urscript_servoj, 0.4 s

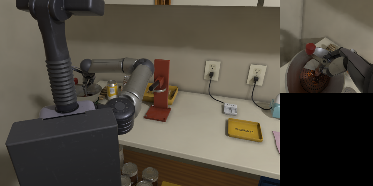R joints 110 39 73 97 -116 -64 106, 610 -76 157, 21 34 -92, 85 -53 0, 14, tips 12 24 104, 21 51 106, 5 51 105, -9 34 51. Torso joints 745. Base. Camera -572 -48 671, 86 -25 -44, -28 -96 -2
servoj([1.9143, 0.6876, 1.2702, 1.6983, -2.0205, -1.1241, 1.8540])
rq_move(210)
set_thumb([0.012, 0.024, 0.104])
set_index([0.021, 0.051, 0.106])
set_middle([0.005, 0.051, 0.105])
set_ring([-0.009, 0.034, 0.051])
set_torso([0.745])
set_base([0.000, 0.000, 0.0000])

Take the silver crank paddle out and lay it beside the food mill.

servoj([2.0347, 0.6689, 1.3295, 1.6259, -1.8580, -1.2066, 1.7234])
rq_move(255)
set_thumb([0.015, 0.039, 0.100])
set_index([0.018, 0.041, 0.103])
set_middle([0.005, 0.045, 0.102])
set_ring([-0.009, 0.035, 0.048])
